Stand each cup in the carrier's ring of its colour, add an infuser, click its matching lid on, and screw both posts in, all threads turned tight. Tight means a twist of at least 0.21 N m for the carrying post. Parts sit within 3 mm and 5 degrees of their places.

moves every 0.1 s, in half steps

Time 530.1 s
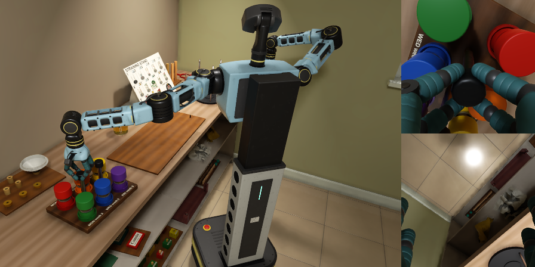C531 R603663674500600500404500471112t519434631i519566631m481566631r481434631e664589633 L395693481500600500400500504006t519511630i519489630m481490630r481511630e468630504

L502496499500654500500
L502496499500652500500
L502496499500652500500
L502496499500652500500e502504499
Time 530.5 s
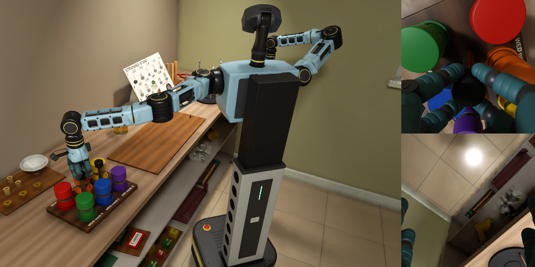C531 R603663674500600500404500471112t519434631i519566631m481566631r481434631e664589633 L395693481500600500443500582006t519511630i519489630m481490630r481511630e468630504

L500496500500654500500
L501496502500654500500
L502496501500652500500i501520490m501517491r501483492
L502498501500652500500
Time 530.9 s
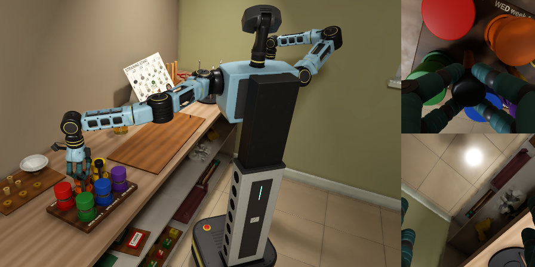C531 R603663674500600500404500471112t519434631i519566631m481566631r481434631e664589633 L395693481500600500521500598006t519511630i519489630m481490630r481511630e468630504

L502498501500652500500
L502496501500654500500e502506499
L502496501500646500500i501520490m501517491r501483491
L502496501499608498500i501520491m501517492r501483492
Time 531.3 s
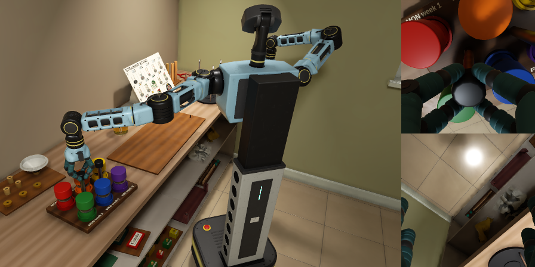C531 R603663674500600500404500471112t519434631i519566631m481566631r481434631e664589633 L395693481499600500585501552006t519511630i519489630m481490630r481511630e469631504

Li501520490m501517492r501483492
Li501520490m501517492r501483492
L502496501500508500500t498494498i501514494m502511495r501489496
Li502514494m502511495r502489496
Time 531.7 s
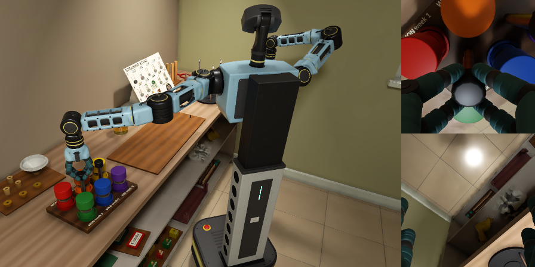C531 R603663674500600500404500471112t519434631i519566631m481566631r481434631e664589633 L395693481500600499593500536007t519511630i519489630m481490630r481512630e468631504

Li502514494m502512495r502488495
Lt499493497i502514494m502512495r502488495
L502498501500498500500t499494497i501511495m501509496r501491496
L502498501500490500500t500498500i500504499m500503499r500497499
L504498501500476500500t500501500i500499500m500499500r500501500
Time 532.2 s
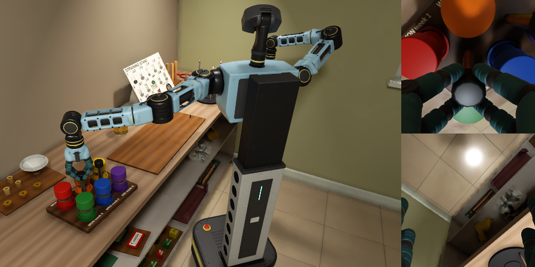C531 R603663674500600500404500471112t519434631i519566631m481566631r481434631e664589633 L395693481500600500593500537008t519512630i519488631m481489631r481512630e468631504

L504498501500440500500t500503500i500497500m500497500r500503500
L502498501500402500500t500505500i500495500m500496500r500505500
L502498501501374502500t499508500i500492499m500493499r500508500
L502498499501360502500i500492500m500493500r500508501e504502499
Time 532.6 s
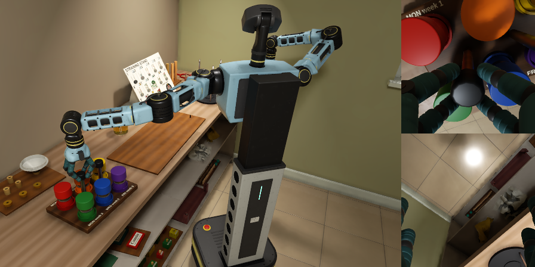C531 R603663674500600500404500471112t519434631i519566631m481566631r481434631e664589633 L395693482500600500570500572018t519517631i519483631m481483631r481517630e468630504

L502498499501356502500t500503500i500496500r500504500
L502498499501356502500m500498500r500501500
L502498499500356500500r500499500
L502498499500354500500i500501500m500501500e498502501
